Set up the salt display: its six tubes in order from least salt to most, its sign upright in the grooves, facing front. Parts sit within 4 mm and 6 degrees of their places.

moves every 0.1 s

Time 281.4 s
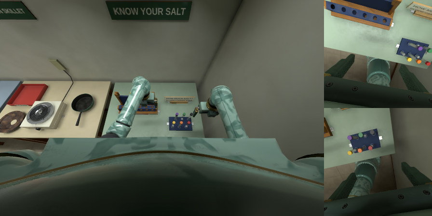C564 R560655311500600500600500500110e577612242 L471662328499600500600501500110e447610260 E500563

hold
Le495500502
Le488500505
Le485499506
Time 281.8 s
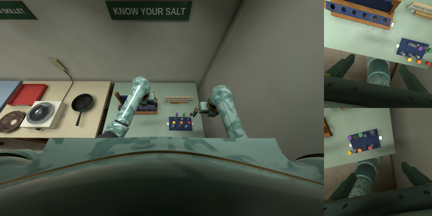C564 R560655311500600500600500500110e577612242 L471662328499600500600501500110e445609261 E500563

L499499500
hold
hold
hold
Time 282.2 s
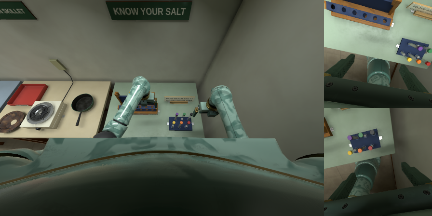C564 R560655311500600500600500501110e577612242 L471662328499600500600501500110e442609262 E500563

L500500499 B500503504
B498509513
B497517524
B495525535
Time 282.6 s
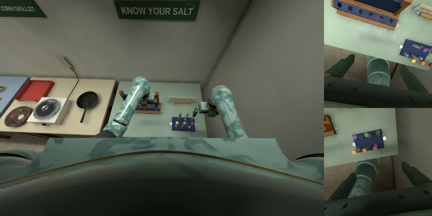C564 R559655311500600500600500501110e578612241 L470661328499600500600501500110e443609263 E500563

B494532544
B492537551
B491541556
B491543559
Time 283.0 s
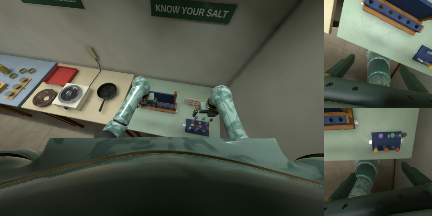C564 R560655311500600500600500501110e580612240 L471662328499600500600501500110e446609263 E500563

B491543560
B491542559
R500499499 B491540554
B492535548
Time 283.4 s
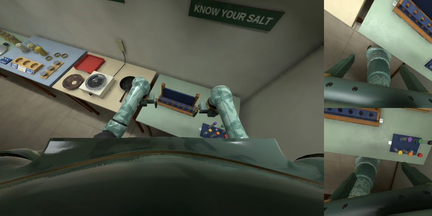C564 R560655311501600500600499501110e580612240 L471662328500600500600500500110e446609263 E500563

B494529540
B496522531
B498515520
B499506509
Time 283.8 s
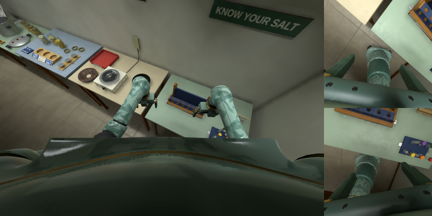C564 R560655311501600500600499500110e579612242 L471662328500600500600500500110e444609262 E500563

hold
hold
hold
hold
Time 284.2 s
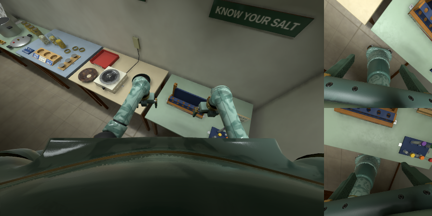C564 R560655311500600500600500501110e577612242 L471662328499600500600501500110e442609262 E500563

hold
hold
hold
hold
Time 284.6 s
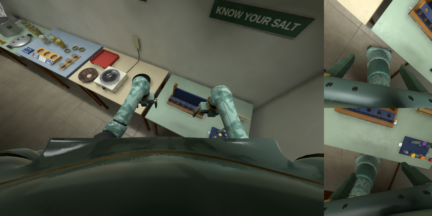C564 R560655311500600500600500501110e577612242 L471662328499600500600501500110e442609262 E500563

R500500500500500500460 L496500496
R499499500500500500460 L489500491
R499499499500500500460 L480500483
R500499499500500500470 L473499476
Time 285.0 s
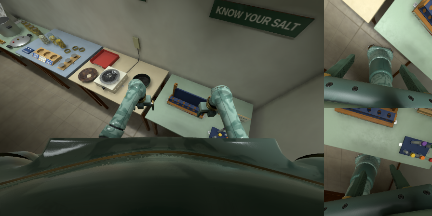C564 R560655311500600500600500501042e577612241 L465662322500600500600500500110e440611257 E500563

R500500499 L467500471
L464500468
L462500467
L461501467
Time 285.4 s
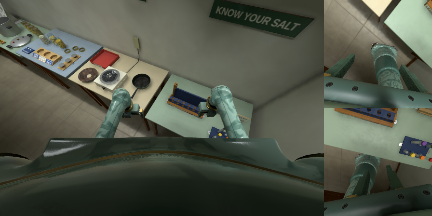C564 R560655311500600500600500501039e577612242 L449661308500600500600500500110e430614242 E500563

L464501469
L469500473e474496472
L478500481
L487500489
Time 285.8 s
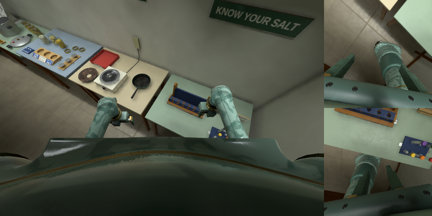C564 R560655311500600500600500501039e578612242 L437661298500600500600500500110e420613230 E500563

L495500495
hold
L500500500
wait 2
R499500501
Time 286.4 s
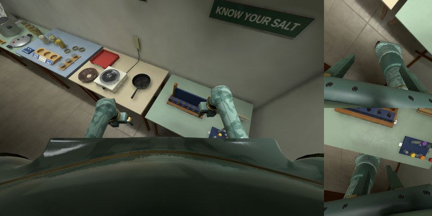C564 R560655311500600500600500501039e577612242 L436661297499600500600501500110e418613228 E500563

R495500503501500500500e502499503
R490501506502500500500e505498505
R487502509503501500500e507497509
R483504511504501501500e509496512
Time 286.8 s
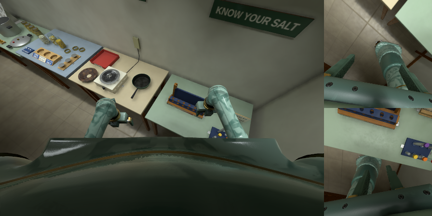C564 R556656314500600503600500500039e579611244 L436662297499600500600501500110e418613228 E500563

R480506512505501501500e511495513
R478508512505501501500e513493516
R478511510505501501500e515491518
R480515508506501500500e517489518
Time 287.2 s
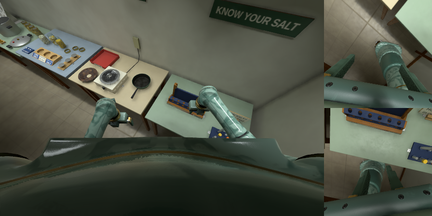C564 R546660319500599510600500499039e584608251 L436661297499600500600501500110e419613228 E500563

R485519505506502500500e519487518
R491523502506502501500e521485518
R499526499506502501500e522483518
R508529496505502500500e522481517
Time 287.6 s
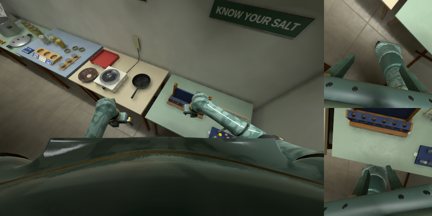C564 R542670320501598519600500496039e593602259 L436661297499600500600501500110e419613228 E500563

R517531493505503500500e522479515
R527531491504503500500e523478513
R538530488503503500500e524477511
R546528485502503500500e524477509
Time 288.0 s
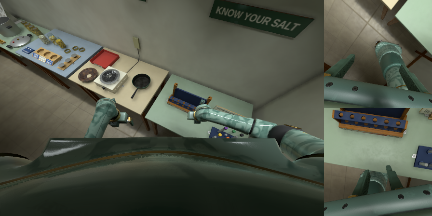C564 R554684316502597525600500491039e602593265 L436662297499600500600501500110e419613228 E500563

R551525483501504500500e522476507
R555521481500504500500e520477505
R557516479499504500500e519477503
R555511478498504501500e517479501
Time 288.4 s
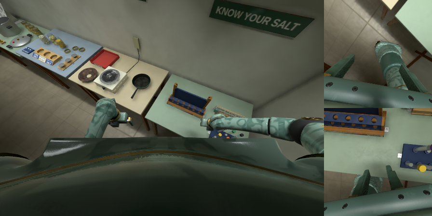C564 R577693309504597526599500485039e611583268 L436661297499600500600501500110e418613228 E500563

R553508478497505501500e515481499
R549505478497505500500e513484499
R543502480497504500500e511486498
R535500483498503500500e509488498
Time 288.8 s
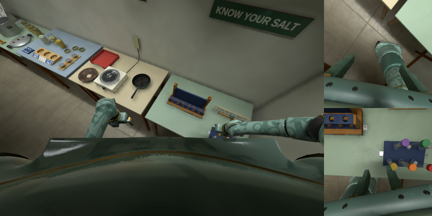C564 R599695300504598522598500479039e617576267 L436661297499600500600501500110e418613228 E500563

R527499486498503500500e507490499
R518498490e505493499
R510499494499501500500
hold
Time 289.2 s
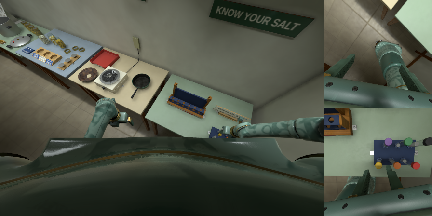C564 R608695295505598520597500476039e619573266 L436661297499600500600501500110e418613228 E500563

hold
hold
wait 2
L500500500
R500499500 L500502500
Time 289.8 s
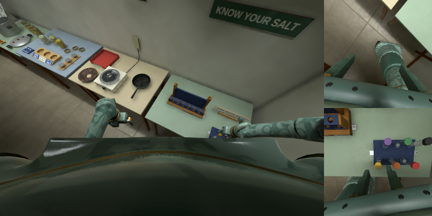C564 R608695295505598519597500476039e619573267 L436661297499600500600501500110e418613228 E500563

Re502500499 L500503500e501503499
L500504499e501506499
L500505499e501507499
Re504501499 L500506500e501507500
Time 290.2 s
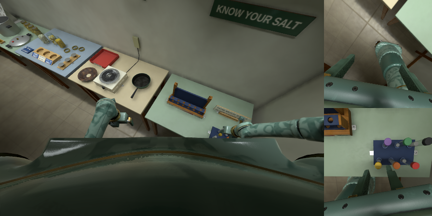C564 R608693295505598519597500475039e620571266 L436661297499600500600501500110e419613228 E500563

Re504501499 L500508500e501508500
R500499500e505501499 L500509500e500509500
Re505501498 L500510500e500511500
Re506502498 L499511500e501512500
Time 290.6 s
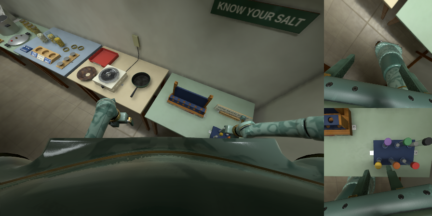C564 R608689295505598520597500476039e622567265 L436662297499600500600501500110e419613228 E500563

Re506502497 L499512500e501513499
Re506502497 L500513499e501514499
Re507503496 L500514499e501515499
Re507503495 L500515500e501516500
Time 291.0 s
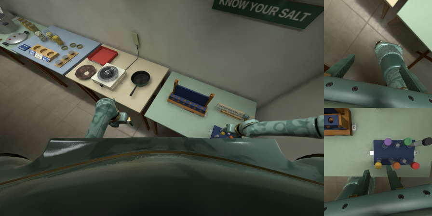C564 R608683295505598519597500475039e625563264 L436662297499600500600501500110e419613228 E500563

Re507504494 L500516500e501516500
Re507504494 L500516500e501517500
Re507504493 L500518500e501518500
Re507505492 L500519500e501519500
